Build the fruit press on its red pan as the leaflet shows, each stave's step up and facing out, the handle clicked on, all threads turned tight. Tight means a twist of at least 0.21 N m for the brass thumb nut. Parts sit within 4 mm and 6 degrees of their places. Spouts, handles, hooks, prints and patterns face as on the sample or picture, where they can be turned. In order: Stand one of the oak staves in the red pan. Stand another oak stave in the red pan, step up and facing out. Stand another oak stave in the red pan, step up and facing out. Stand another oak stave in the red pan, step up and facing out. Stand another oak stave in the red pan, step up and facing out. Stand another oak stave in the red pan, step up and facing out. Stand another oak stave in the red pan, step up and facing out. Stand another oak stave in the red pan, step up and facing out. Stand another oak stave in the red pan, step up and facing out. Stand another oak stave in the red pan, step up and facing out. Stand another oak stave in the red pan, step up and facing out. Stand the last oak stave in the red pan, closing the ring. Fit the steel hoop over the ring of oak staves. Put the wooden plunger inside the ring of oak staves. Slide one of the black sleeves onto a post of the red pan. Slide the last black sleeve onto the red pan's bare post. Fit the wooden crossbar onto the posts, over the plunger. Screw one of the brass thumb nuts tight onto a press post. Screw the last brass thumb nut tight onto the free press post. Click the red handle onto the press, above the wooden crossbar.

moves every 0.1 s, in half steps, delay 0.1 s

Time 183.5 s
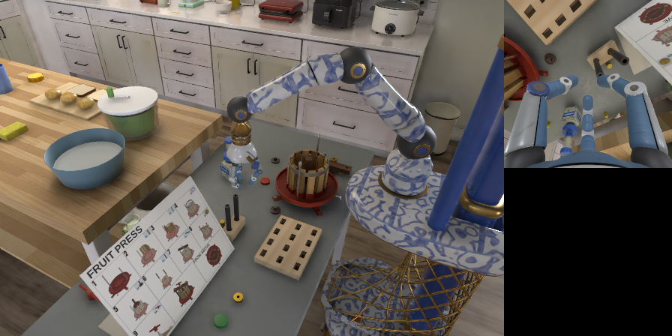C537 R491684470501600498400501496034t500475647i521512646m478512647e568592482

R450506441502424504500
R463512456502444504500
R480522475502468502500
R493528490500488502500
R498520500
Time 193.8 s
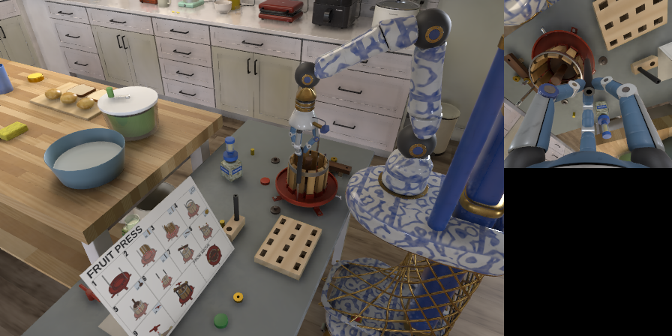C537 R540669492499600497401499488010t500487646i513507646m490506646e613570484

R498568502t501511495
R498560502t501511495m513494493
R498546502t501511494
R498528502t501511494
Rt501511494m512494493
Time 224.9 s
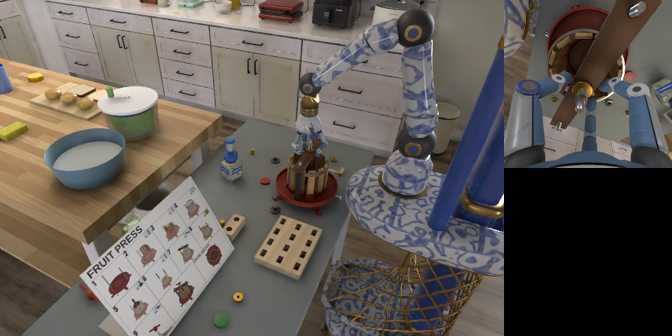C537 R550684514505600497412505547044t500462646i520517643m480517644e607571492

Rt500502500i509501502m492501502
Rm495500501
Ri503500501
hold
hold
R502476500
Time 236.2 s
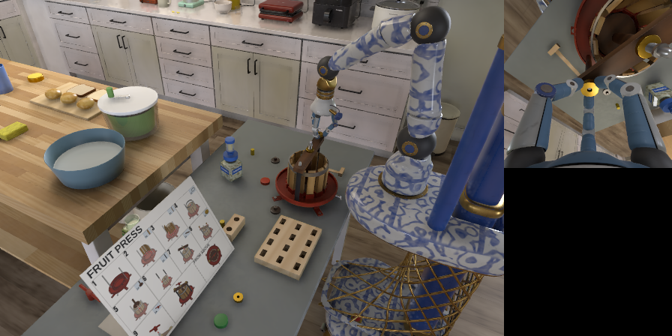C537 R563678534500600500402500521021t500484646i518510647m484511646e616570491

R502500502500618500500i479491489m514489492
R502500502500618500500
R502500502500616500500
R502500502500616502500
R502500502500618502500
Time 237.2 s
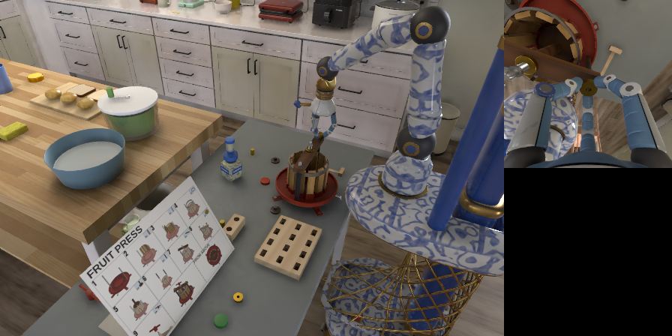C537 R563678534500600501569499573021t500482647i517509646m483509646e616570490

R504500502500616500500
R504500504500616500500
R502500504500610500500t501511495i485494492m511494494
R502500502500578500500t500504498i495498498m505498498
R502500502500540500500t500499500i501500500m501501500
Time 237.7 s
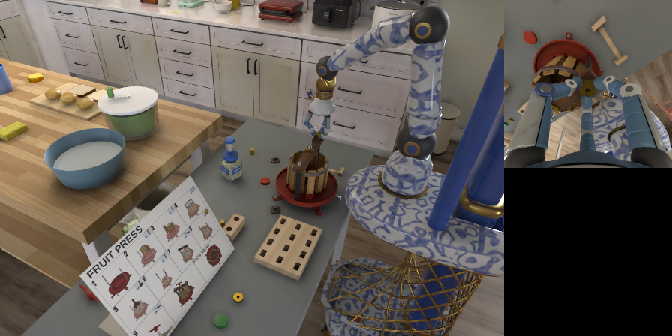C537 R563678534500600500597500477022t500482647i515509646m481508646e615570491

R502500500500520500500t500499500i502500500m500501500
R502500502500516500500t500498500i502501500m500501500
R502500502500516500500t500498500i502501500m499501500
R502498502500516500500t500494499i505503500m496503499
R500500500500516498500t500492499i505503500m495504499
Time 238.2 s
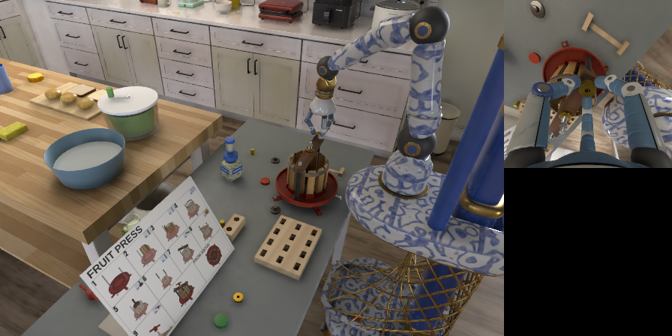C537 R563678534500600500588500453027t500479647i518510646m479510647e615570490

R500500500500516498500t500495500m496504500e487500489
R498500500500512500500m499502500
R498498498
Rm501500500
hold
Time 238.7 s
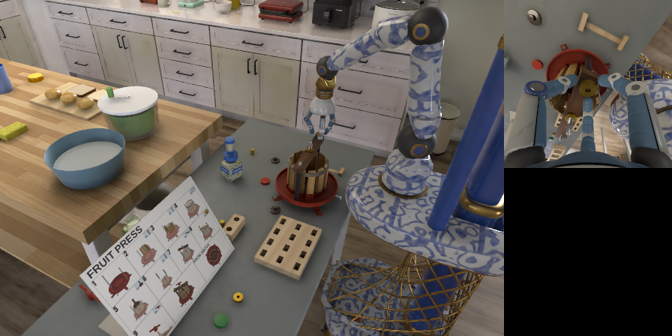C537 R563678534500600500582500443039t500472647i523513646m476514646e614570489

hold
R502496498500480500500
R502492496500452500500
R502494496500422500500
R502496498500398500500
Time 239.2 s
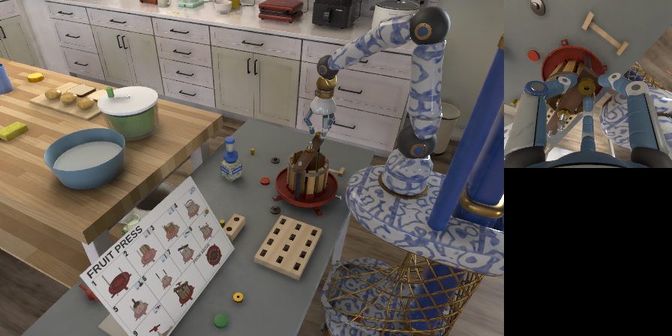C537 R563677534500600501593500464038t500472647i523513646m476514646e615569489

R502500502500386500500
R500500502500384500500
R500500500500384500500
R500500500500384500500
R502500502500384500500
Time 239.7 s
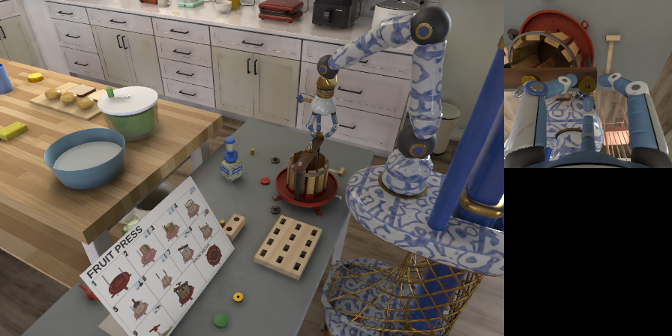C537 R563676534500600500579499561038t500472647i523513646m476514646e616569489

R500500502500384500500
R500498502500384500500
R500498500500382500500
R498500500500382500500
R498500500500384500500
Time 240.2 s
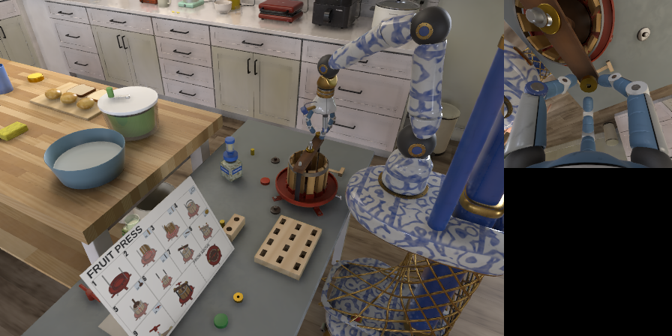C537 R563676534500600500485500599038t500472647i523513646m476514646e616569489

R500500502500384500500
R500500500500384500500
R498500500500384500500
R498500500500384500500
R500500500500382500500
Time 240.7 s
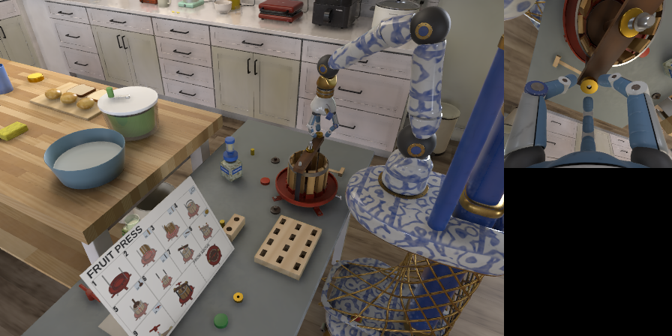C537 R563677534500600500406500535038t500472647i523513646m476514646e616569489

R500500500502382500500
R498498500502384500500
R498498498500384500500
R500500498500384500500
R500500500500384500500
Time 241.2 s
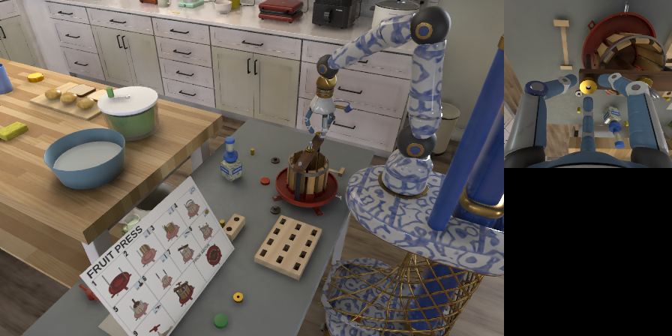C537 R563676534500600500424500435038t500472647i523513646m476514646e616569489

R500500500502384500500
R500500500502382500500t500501500
R500502498500382500500t500505500i496498501m503498501
R500504498500384500500t500505500
R500504500500398500500t500505500i496498500m504498500
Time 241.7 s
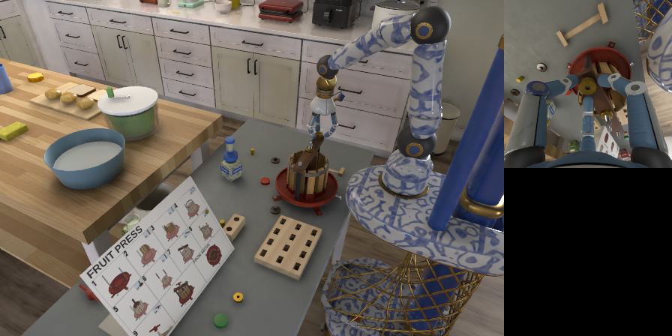C537 R563677534500600500520500402035t500475647i522512647m477513647e616569490

R502502500502416500500t500505500i495497500m505497500
R502500500500446500500t500505500i495497500m505497500
R502500500500478500500t500503500i495497500m505497500
R500500500t500500499i500500499m505497499
Rt500505498i495496497m505497498
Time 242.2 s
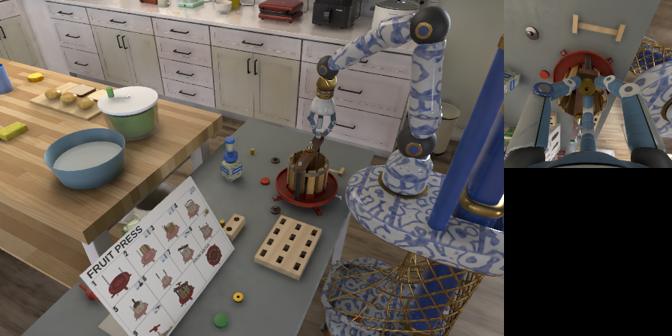C537 R563677534500600500566500425024t500479647i517510648m483510647e616569490

Rt500511496i488493494m511494495
R500500500500520500500t500513495i485491493m512493493
R500500500500548500500m512492493
R500500502500578500500i487492493
R500500502500602500500
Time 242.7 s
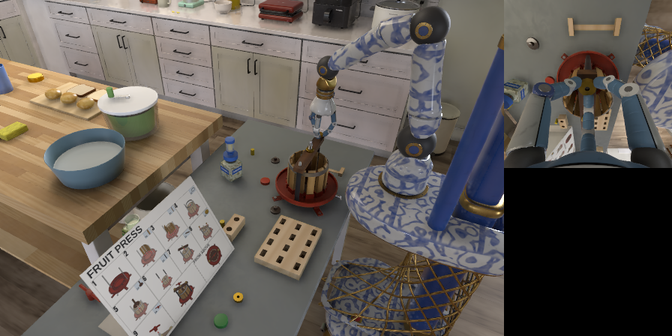C537 R563677534500600500547500412022t500481647i516509647m484510646e616569490

R500498502500614500500t500512495i485491492m513490493
R500498502500616500500t500513494i483490491m515489491
R500500502500616500500t500514493i482489489m517488489
R500500504498618500500
R500498504498618500500i481489489
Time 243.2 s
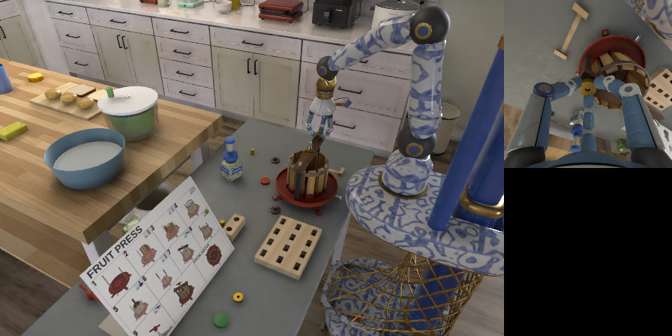C537 R563677534500600501449501414021t500482646i516510647m484511646e615570490

R502498504500616500500m516487490
R502498504500616500500
R502498504500618500500
R502498504500618500500
R504498504500618500500
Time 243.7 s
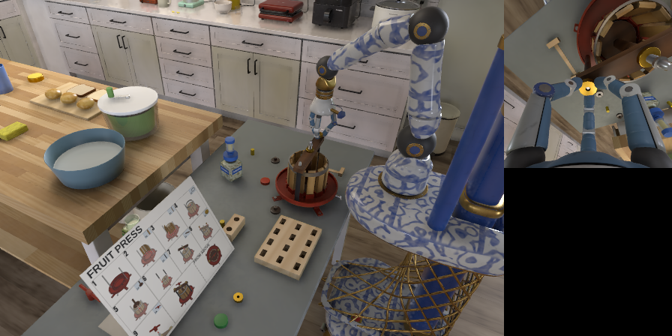C537 R563677534501600500400501503021t500482646i516510647m485511646e615570490

R504498504500616500500
R504498504500616500500
R506498502500618500500m514486490
R506498502500618500500
R506498502500616500500m513486491
